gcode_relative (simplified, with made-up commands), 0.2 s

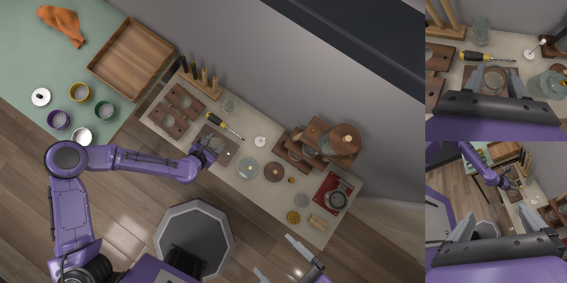R 328 -123 1214, 23 70 -67, 94 -33 -2, 94. L 551 134 867, 73 -18 -66, -24 -97 0, 50. Base. Camera 428 89 1794, 13 6 -99, 45 -89 0

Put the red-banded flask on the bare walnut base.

T2 G91 G1 X0.2 Y-1.1 Z-3.6 A-0.2 B-0.6 C0.0 S40.4
